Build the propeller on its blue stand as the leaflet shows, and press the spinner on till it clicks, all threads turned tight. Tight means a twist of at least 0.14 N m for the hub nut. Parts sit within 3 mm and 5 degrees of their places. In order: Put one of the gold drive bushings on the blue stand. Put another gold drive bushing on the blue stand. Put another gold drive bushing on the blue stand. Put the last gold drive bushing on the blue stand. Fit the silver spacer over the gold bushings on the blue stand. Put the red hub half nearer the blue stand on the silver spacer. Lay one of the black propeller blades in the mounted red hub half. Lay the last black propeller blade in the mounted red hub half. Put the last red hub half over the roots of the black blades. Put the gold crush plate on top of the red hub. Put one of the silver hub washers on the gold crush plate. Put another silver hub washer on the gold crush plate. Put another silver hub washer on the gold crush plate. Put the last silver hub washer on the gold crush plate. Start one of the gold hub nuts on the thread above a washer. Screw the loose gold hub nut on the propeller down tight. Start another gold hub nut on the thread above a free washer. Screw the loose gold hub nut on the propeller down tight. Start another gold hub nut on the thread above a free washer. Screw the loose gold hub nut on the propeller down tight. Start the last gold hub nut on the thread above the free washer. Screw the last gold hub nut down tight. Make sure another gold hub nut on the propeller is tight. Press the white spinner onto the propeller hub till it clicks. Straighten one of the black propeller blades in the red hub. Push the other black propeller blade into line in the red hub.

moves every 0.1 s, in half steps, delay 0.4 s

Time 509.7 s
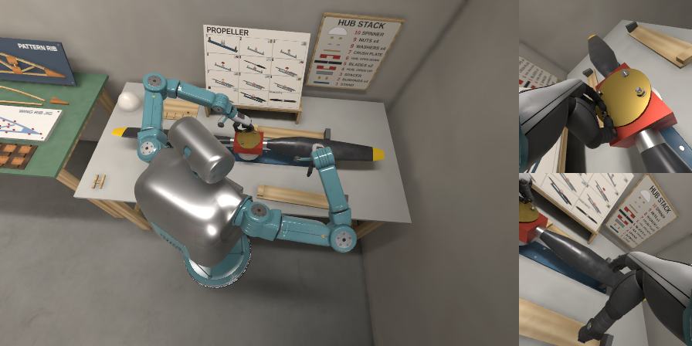C562 R565726387500600500533500594096t515478618i521615618m504617620e577712303 L490757450499600500400499497007t517469606i518437608m507456564e396692458

L500500500502408499500
L500502500502432501500e569496492
L498502501501460502500
hold
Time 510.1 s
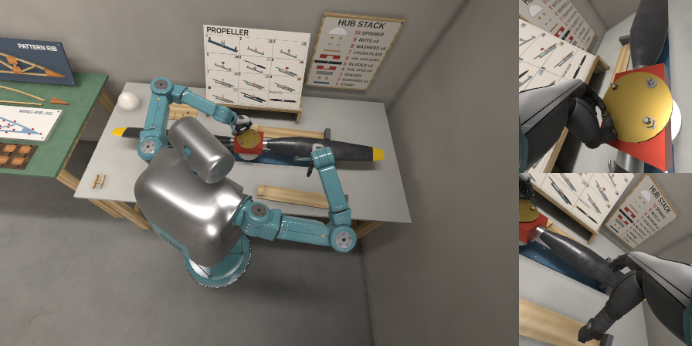C562 R565726387500600500533500594096t515478618i521615618m504617620e577712303 L489757450500600499430499428008t517469606i518436608m507456564e402698460

Li500501500
hold
Lt500498500i500503500m499501510
Lt501495500i501505500
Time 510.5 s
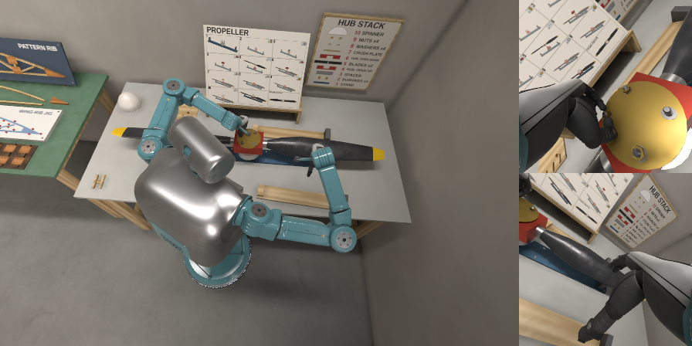C562 R565726387500600500533500594096t515478618i521615618m504617620e577712303 L489757450500600500466500406008t517469606i517436608m507456564e415698459

Li501505500
L500502500501502502500t500502500i501505500
L500502500500504500500i500503500
L500502500500506500500t500499498i500503498
L500502500500510500500t501493497i501505496m500500497
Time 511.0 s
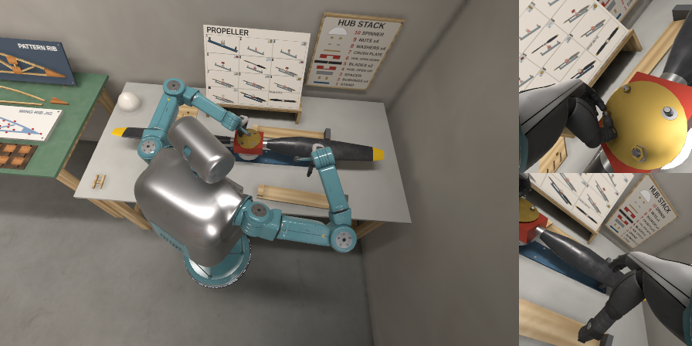C562 R565726387500600500533500594096t515478618i521615618m504617620e577712303 L489757450500600500467500406005t517468606i518439608m506457571e415698459

L500500500500514500500t501490496i501508495
L500500500500522500500m500500497
L500500500500542500500i502510495m500500497
L501500502500564500500m500500497
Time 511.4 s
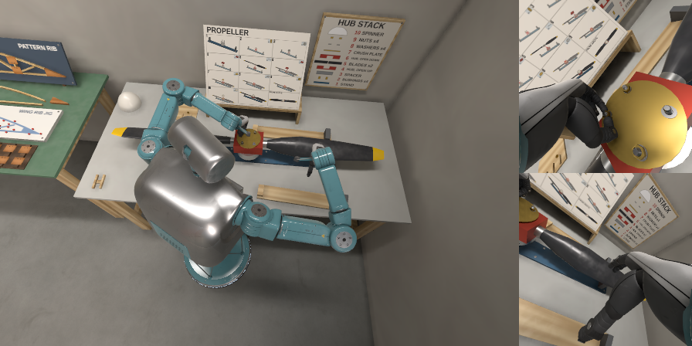C562 R565726387500600500533500594096t515478618i521615618m504617620e577712303 L489757450500600500464500407004t517468606i518442608m506457574e415698459

L502502501498584501500m500500497
L502502499498598501500m500500497e433498499
L502502499500596500500e451478496
L501502498500584500500t501493497m500500497e473460494
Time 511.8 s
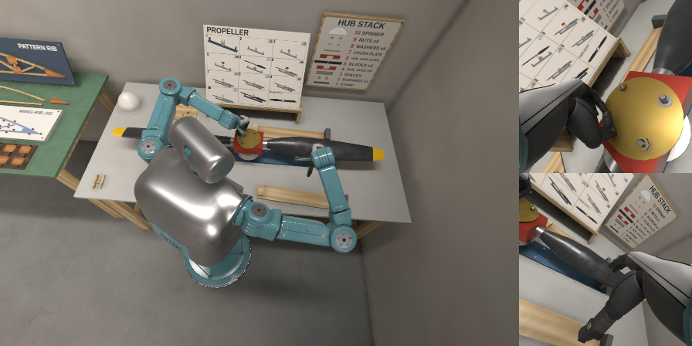C562 R565726387500600500533500594096t515478618i521615618m504617620e577712303 L489757450499600500452500413003t518467606i518442608m506457570e409699459

L499500498500576500500
L499500498500574500500t501493497i501508497m500499498
L500502500498574501500
L499502498498576501500m500499499
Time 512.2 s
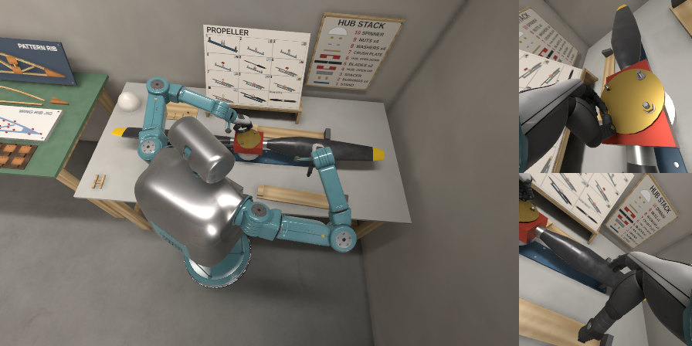C562 R565726387500600500533500594096t515478618i521615618m504617620e577712303 L490757451499600501406499466000t518464605i519444606m506456566e397697459

L499502498500586500500
L499504496500596500500e562534504
L499504496500604500500
L499502496501610502500
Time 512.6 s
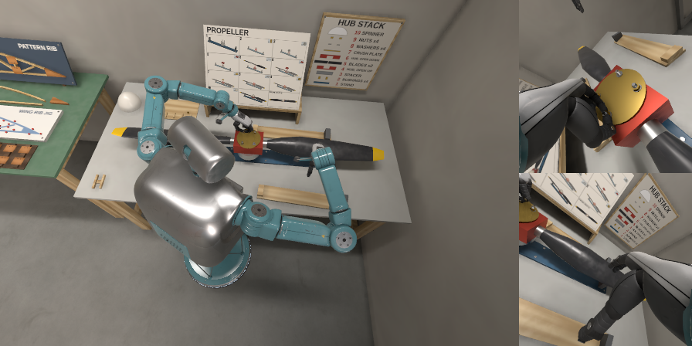C562 R565726387500600500533500594096t515478618i521615618m504617620e577712302 L490757450499600501402499521000t518465606i518443607m506456564e397697459

L497502497501614502500e607510482
L497502497501614502500
L497502497501598502500
L497502497501576502500
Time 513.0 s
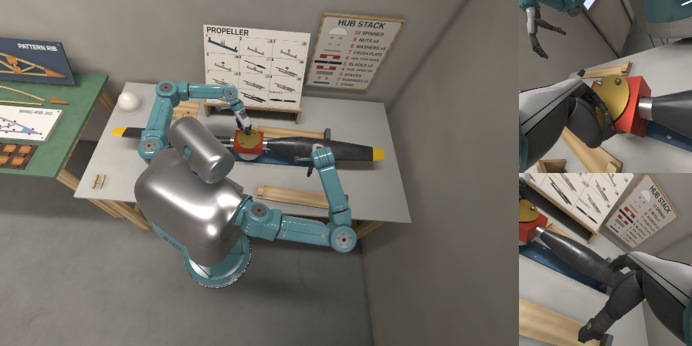C562 R565726387500600500533500594096t515478618i521615618m504617620e577712303 L490757450501600501430500572001t518465606i518442608m506455563e408704460

L498502499502548501500e541492483
L498502499502520501500
hold
hold
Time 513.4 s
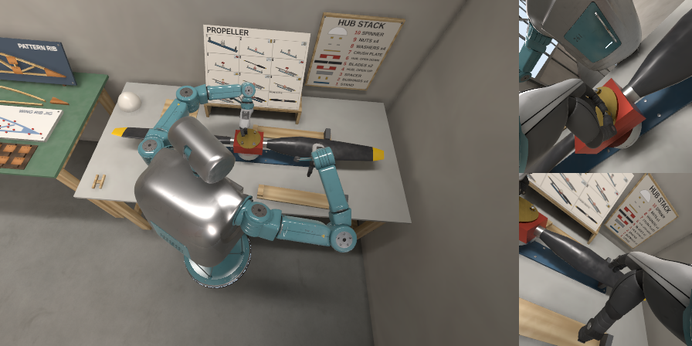C562 R566726387500600500533500594096t515478618i521615618m504617620e577712303 L490757449501600499513500599002t518466606i518443609m506455563e430706455

L498502501502498501500t500493497i501507496
L498502501502496501500t500498499i500502499
L498502501502492499500t500501500i500499500
L498502501502490499500t500502500
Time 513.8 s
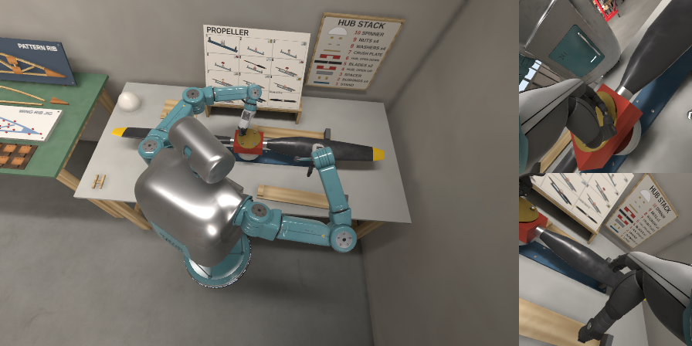C562 R565726387500600500533500594096t515478618i521615618m504617620e577712303 L490757449501600499534500594002t518466606i518443608m506455563e435705453

L500502500500484500500t500503501i500498500
L500502500500476500500t500503500i499497500
L500502500500456500500t500504500i499496500
L501502502500432500500i499496500e440500522
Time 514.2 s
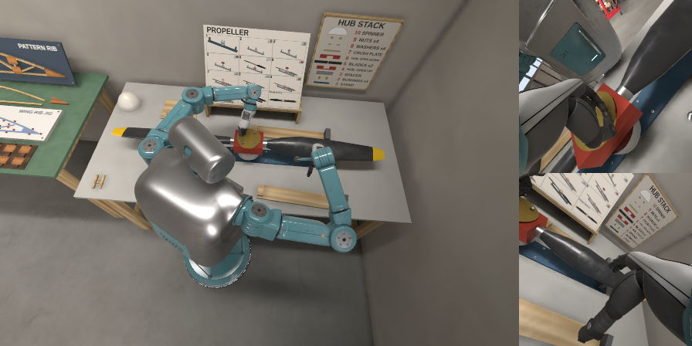C562 R565726387500600500533500594096t515478618i521615618m504617620e577712303 L490757449501600500530500595003t518467606i518442609m506455563e434705453

L501502504500410500500t500501500
L501500504500396500500t500498500i499497501e400492522
L499500502500390500500
L499502502499390498500
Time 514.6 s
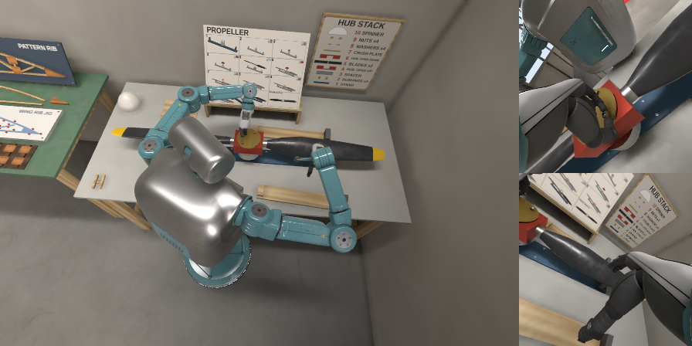C562 R565726387500600500533500594096t515478618i521615618m504617620e577712303 L490757449500600500505500600008t518471606i518439608m506455563e429706455

L499502502499400498500e421468501
L499502502499410498500e446448495
L499502502502416499500
L499502502500424500500
